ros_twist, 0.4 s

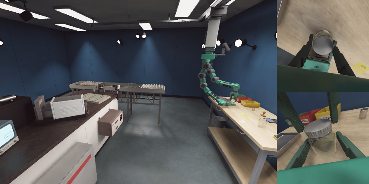R 461 -105 41, 69 70 -17, 71 -70 0, 82. L 457 -108 92, -1 0 -100, 73 -69 0, 65. Base. Camera 109 -2556 836, -49 82 -29, 86 51 0

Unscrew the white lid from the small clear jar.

right_twist: {linear: {x: 0.000, y: 0.000, z: -0.001}, angular: {x: 0.00, y: 0.00, z: 0.00}}
right_gripper: {position: 0.061}
left_twist: {linear: {x: 0.000, y: 0.000, z: 0.000}, angular: {x: 0.00, y: 0.00, z: 0.00}}
left_gripper: {position: 0.050}
cmd_vel: {linear: {x: 0.000, y: 0.000}, angular: {z: 0.000}}
